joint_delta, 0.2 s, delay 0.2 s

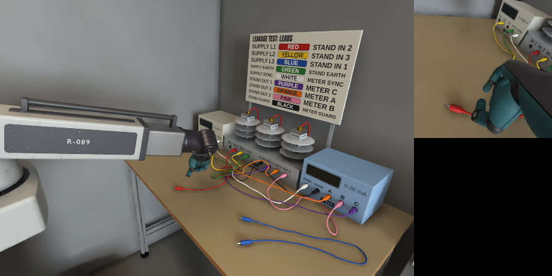R joints 20 76 90 40 -72 -54, 610 -61 72, -24 29 -93, 86 51 -7, 2, tips 18 32 104, 18 63 105, 6 36 86, -8 31 78, -18 32 70. Torso joints 702. Base. Camera 52 -638 557, 70 61 -38, 66 -75 1

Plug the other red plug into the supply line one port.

R495475485506528492499i500500500m500500500r500500499l500501501 B500500500
